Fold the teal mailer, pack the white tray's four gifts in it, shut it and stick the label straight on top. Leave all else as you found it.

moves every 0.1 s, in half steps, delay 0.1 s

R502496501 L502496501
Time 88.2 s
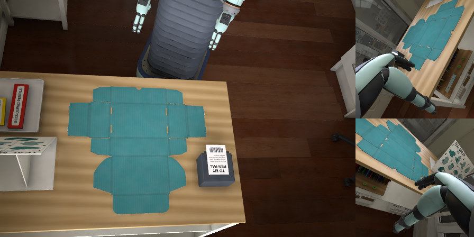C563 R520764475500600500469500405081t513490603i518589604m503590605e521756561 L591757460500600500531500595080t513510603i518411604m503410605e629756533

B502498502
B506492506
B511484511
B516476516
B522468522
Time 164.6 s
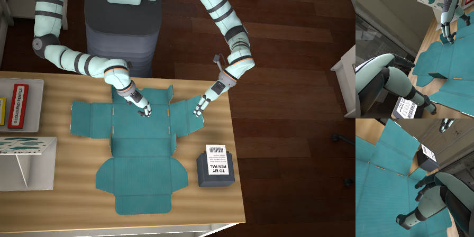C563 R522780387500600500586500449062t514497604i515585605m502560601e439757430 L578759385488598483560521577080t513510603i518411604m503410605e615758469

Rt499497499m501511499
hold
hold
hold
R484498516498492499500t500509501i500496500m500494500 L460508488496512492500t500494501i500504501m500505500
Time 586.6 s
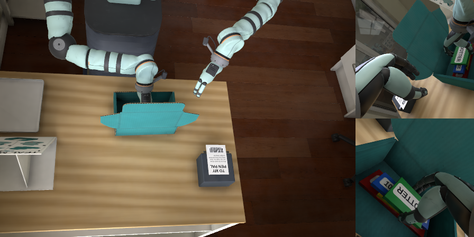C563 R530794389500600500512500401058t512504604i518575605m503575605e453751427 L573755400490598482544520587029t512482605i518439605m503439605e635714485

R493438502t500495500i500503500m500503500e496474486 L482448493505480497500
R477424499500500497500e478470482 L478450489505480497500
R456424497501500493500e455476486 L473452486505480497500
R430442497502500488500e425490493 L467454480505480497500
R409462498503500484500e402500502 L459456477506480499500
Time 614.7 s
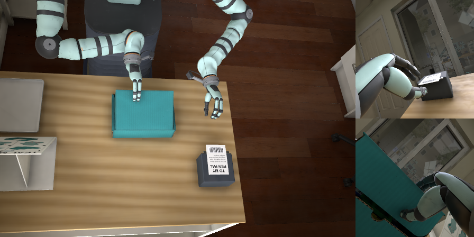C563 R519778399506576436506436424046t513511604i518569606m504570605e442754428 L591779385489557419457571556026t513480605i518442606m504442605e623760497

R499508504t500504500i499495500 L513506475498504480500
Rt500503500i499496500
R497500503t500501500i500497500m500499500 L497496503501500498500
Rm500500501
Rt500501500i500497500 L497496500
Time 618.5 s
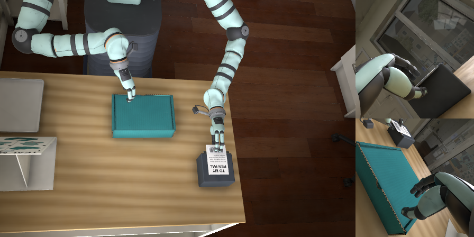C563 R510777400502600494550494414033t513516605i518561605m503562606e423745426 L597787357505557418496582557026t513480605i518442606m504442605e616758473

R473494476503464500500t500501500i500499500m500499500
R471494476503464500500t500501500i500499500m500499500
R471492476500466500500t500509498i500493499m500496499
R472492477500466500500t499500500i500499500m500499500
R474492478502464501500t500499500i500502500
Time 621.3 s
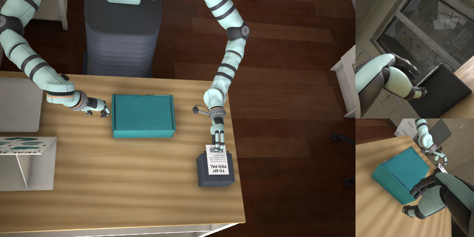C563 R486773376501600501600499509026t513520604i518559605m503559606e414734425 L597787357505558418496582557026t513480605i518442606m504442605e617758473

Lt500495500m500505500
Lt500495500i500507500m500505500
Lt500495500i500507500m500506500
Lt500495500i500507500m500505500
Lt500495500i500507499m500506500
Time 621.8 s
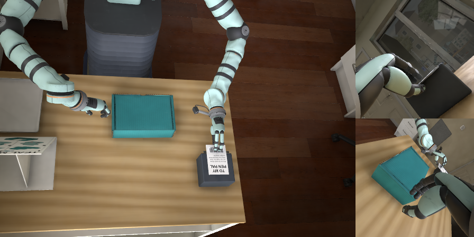C563 R486773376500600501600499509026t513520604i518559605m503559606e414734425 L597787357505558418496582557008t513472605i518453606m504450606e617758473

Lt500495500m500506500
Lt500498500i500502500m500506500
Lt501490497i499508497m500503498
L499498502t503476489i498519491m500507495
Lt505465479i497526484m501512492
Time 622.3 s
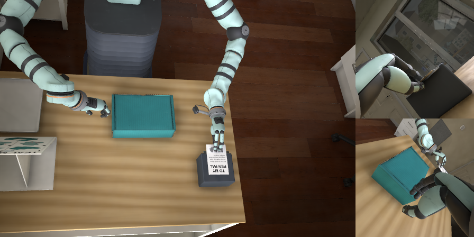C563 R486773376501600501600499509026t513520604i518559605m503559606e414734425 L597786357505557418496582557000t513468604i518456606m503455606e617758473

Lt505467479i497528483m501513492
L499494504t505469480
L499482507
R500496503 L498468512
L497452516m500511494
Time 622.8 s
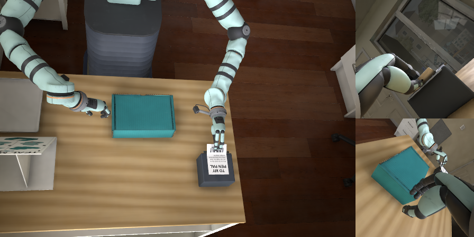C563 R486773376500600501600499509026t513520604i518559605m503559606e414734425 L597784357505558418496582557000t513464603i518457605m504457604e617757473

L499442514
L498442512499500502500e520468501
L495436512e523462501
L492428516e523458503
L474440538e521468515
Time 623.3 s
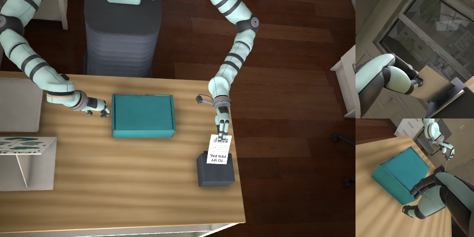C563 R486773376500600501600499509026t513520604i518559605m503559606e414734425 L596769361505557418496582557000t513463602i518457605m506456605e624749476

L454464566498498499500t504472482m498512492e517486527
L442480580
L438486581
L440490583e501516527
L440492583500498500500e498520524
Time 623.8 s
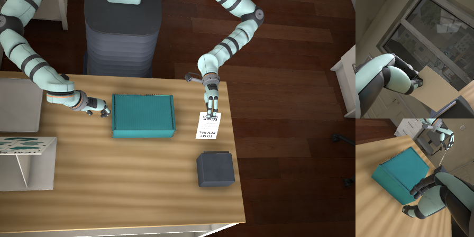C563 R486773376501600501600499509026t513520604i518559605m503559606e414734425 L583761380506557418495582557000t513463602i518457605m504456604e628745483

L435492576e489532517
L427492572e478546508
L417496556e462564489
L408502533500498500500e442576470
L400504514e425578456
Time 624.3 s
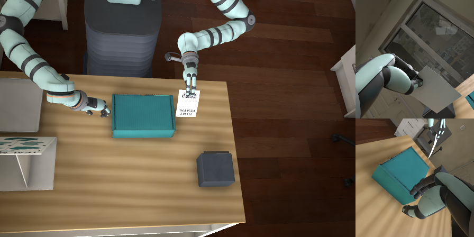C563 R486773377500600501600499509026t513520604i518559605m503559606e414734425 L563760398508557418495582557000t513463602i518457605m504456604e624756487

L398504501e416570451
L399508497e411560450
L399506494e409548453
L399506494e406540457
L400506496t505472483i497527482e407530462
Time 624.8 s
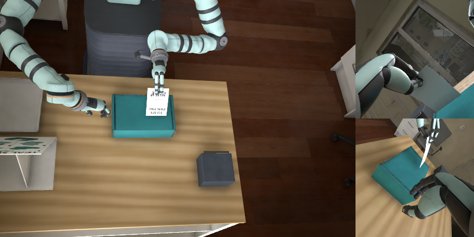C563 R486773376500600501600499509026t513520604i518559605m503559606e414734425 L535762397509557418494582557000t513463602i518457605m504456604e600774474

L432504498e437518476
L473498501e478504489
hold
hold
hold
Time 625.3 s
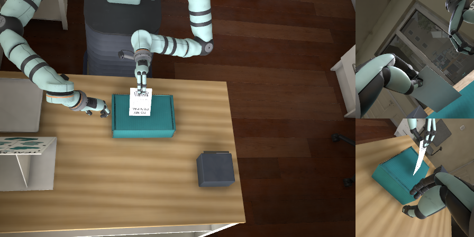C563 R486773376501600501600499509026t513520604i518559605m503559606e414734425 L523763396508557418495582557000t513463602i518458605m504456604e586779469

hold
L502498501
hold
L503498503
hold
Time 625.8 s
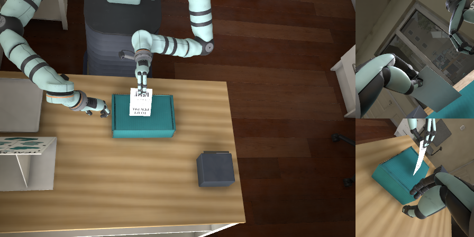C563 R486773376501600501600499509026t513520604i518559605m503559606e414734425 L523764396508557418495582557000t513463602i518458605m504456604e586779469

hold
R507498504 L502500481
R517500504 L503500461
R520502504499498502500 L503504461
R520500504 L504510473
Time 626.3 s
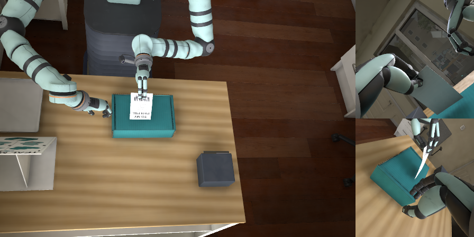C563 R488774377500600501600500509026t513520604i518559605m503559606e416734425 L523764391508557418495582557000t513463602i518458605m504456604e586778467

R521500507 L502514491
R521500507 L500516510e503500503
R519500505 L498520522
R519500505 L497520526
R519500505 L498522527
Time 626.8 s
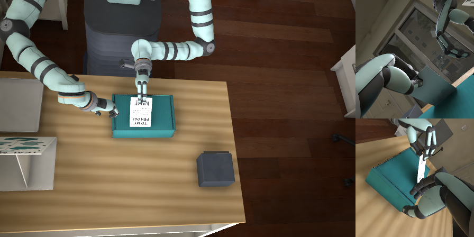C563 R494775378500600500600500510026t513520604i518559605m503559606e420735423 L523770392508557418495582557000t513463602i518458605m504456604e587778468

R519500505 L500524526
R520502504 L498526524
R520502504 L498526522
R519500505 L499526517e501504511
R519500505497498500500 L499524514e502502507
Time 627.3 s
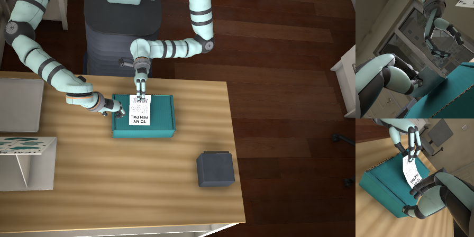C563 R499776378500600501600500510026t513520604i518559605m503559606e423736423 L523777397508557418494582557000t513463602i518458605m504456604e587781473

R519500505 L500522513e501504508
R517500504 L500520513t505473484i497527482e501504508
R510498503 L499510507
hold
R500498503
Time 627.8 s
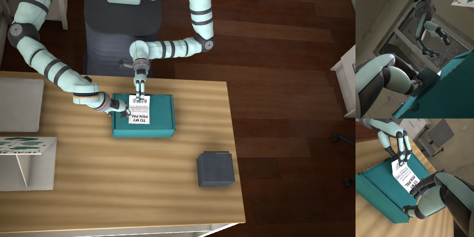C563 R503776379500600499599500510026t513520604i518559605m503559606e426736422 L523783399508557418495582557000t513463602i518458605m504456604e588782476

hold
hold
hold
R535500505 L500498500500498500500
R568504509 L500498497
R576508511 L503496497500498500500
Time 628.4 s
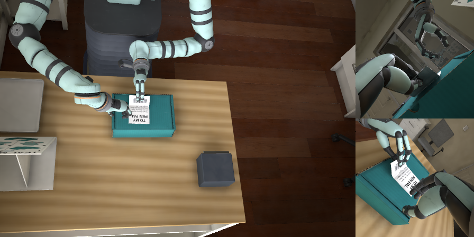C563 R506777379500600500599500510026t513520604i518559605m503559606e429736421 L523783399509557419494582557000t513463602i518458605m504456604e588782476

R570510509 L503496497
R559514507 L500498497500498500500
R543518507 L498498496499496502500
R522512505
R506502502
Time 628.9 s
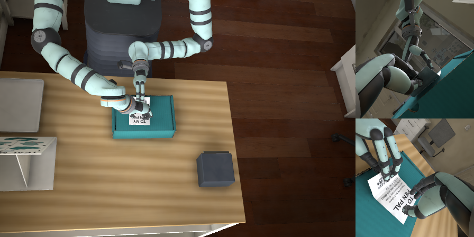C563 R524781381499600500599501511026t513520604i518559605m503559606e444738420 L523783398510557419492582557000t513464602i518458605m504456604e586782475

Li497528481
hold
hold
hold
L499496502
hold
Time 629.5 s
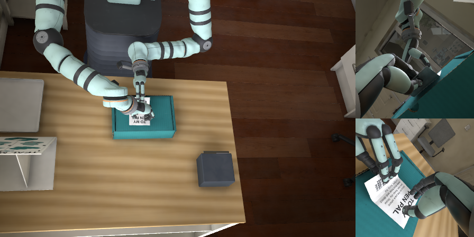C563 R525782381500600499599500510026t513520604i518559605m503559606e445738421 L523783398510557419492582557000t513464603i518458605m504456604e586782475

hold
R497508503 L499496502t504479489i498522487m500509495
R497518503 Lt501493497i499508496m500503498
R500516503 L499494502t500501500i500499500m501500500
R500510503 Li500499500m501499500
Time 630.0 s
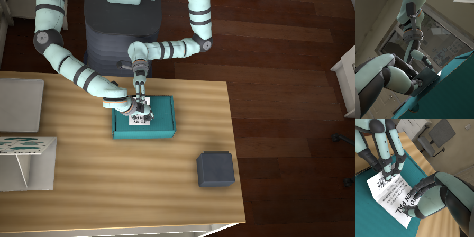C563 R524784381500600500599500510026t513520604i518559605m503559606e445739421 L523782398510557419492582557000t512464603i517458605m502456604e586782475

R499508502 L499496502t500502500i500498500m500498500
L499496502t501502500i500498500m500497500
L500496500t501506500i500493499m500494500
Lt501510501i500491500m500494500
Lt501511501m500495500
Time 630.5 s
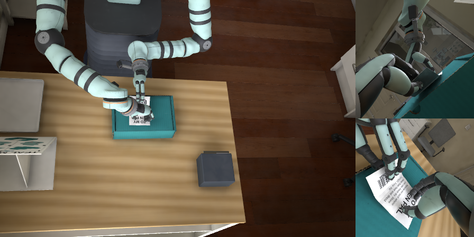C563 R525785381500600499599500510026t512520604i518559605m503558605e445740421 L523782398510557419492582557002t512468603i517454605m503452605e586782475

Lt501509502m500497501
Rm500502501 Lt501506501
L500498503t501504501
Ri500500501 L497498513t501501501
L497498526
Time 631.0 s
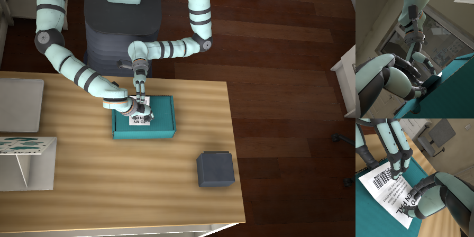C563 R525785381500600499599500510026t513520604i518559605m503558605e445740421 L523782398510557419492582557021t513480605i517446605m503446605e586783476

Rt500501500m500503501 L496496533t501499500
Ri500501500 L496496536t501499500
L495492540t500499500e503504515
Rt498500500i500502500 L497490544t500498499
L501486543t499497499
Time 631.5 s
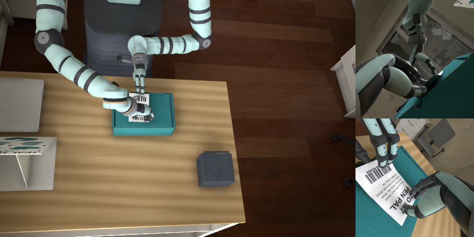C563 R525785381500600499599500510025t514521604i518558605m504559605e445740421 L522781406510557418492582556019t513478605i517446605m503446605e586784480

Ri500502500 L501484540
R497508500t497500500 L501490524
Lt500499500
Rt497499501
Ri500501501
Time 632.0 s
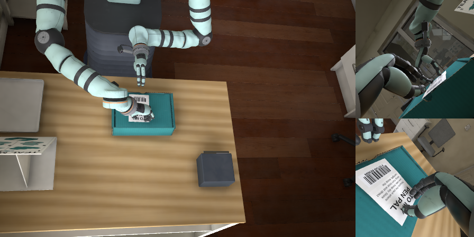C563 R525785381500600499599500510025t514521604i518559605m503559605e445740421 L522779414510557419492582557016t513476604i517446605m503446605e587785485

hold
Rt496498500m500501501
hold
Ri500500499m500501501 L498498499
Rt496498500
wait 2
R496496499500504500500t496498500m500501501 L545480493504510498500t500503500i500497500m500496500e560472493
R492486504500508500500 L587460486510520498500t500509500i500491500m500491500e620438490
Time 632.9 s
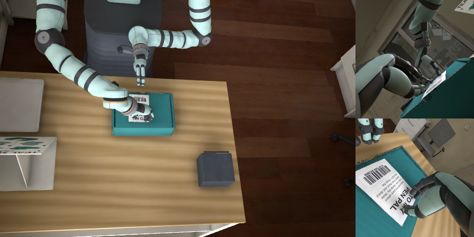C563 R525785381500600499599500510026t513520605i518559605m503559605e445740421 L522779414510557419492582557016t513475604i517446605m503446605e587785484

R485486524500506500500t500499500 L598458485513526497500t500514500i500486500m500486500e638406492
R480494543t502501500m500499500 L595464482514530496500t500517500i500483500m500484500e639376498
R483508533t503501500m500499499 L589470480514532496500t500514500i500486500m500487500e628352505
R491516514 L585476479514532496500i500492500e606340512
R497512503502500501500 L584478473517532496500e582336520
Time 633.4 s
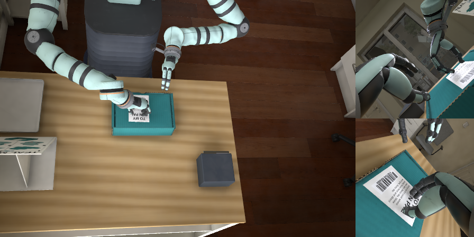C563 R521784386500600499600500506027t511519605i518559605m503559606e437741422 L547771409492566426511575566052t513493605i518427606m503428606e622756484

L584480473517532496500e554346529
R497494500 L584480473517532496500
R500486503t501501500 L583478472515532497500
R518486507 L581478474515534497500m500499500
R534494512 L575482479517532496500
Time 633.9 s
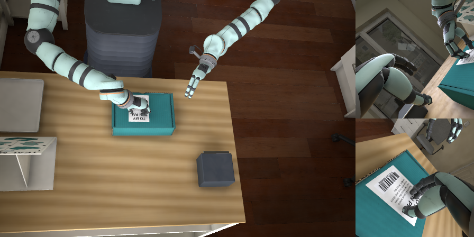C563 R522784387499600500600501506026t512520605i518559605m503559605e437740422 L570766401473577442534564569059t513497605i518425605m503425606e636719492

R526506509 L549490491511518496500
R509514505 L517496501
R497510503 L499496502
R494504501
R496494499
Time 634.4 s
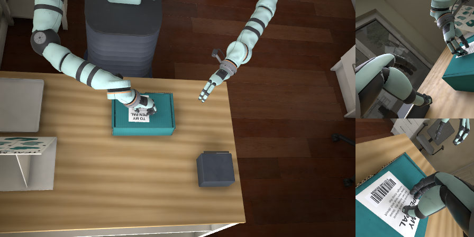C563 R527785388499600500600501506026t512520604i518559605m503558605e441741422 L581764399468582452546558567060t513497605i518425605m503424606e637721498

R496486505
R491486521e480492499
R485494537e470498501
R486508530
R494516511
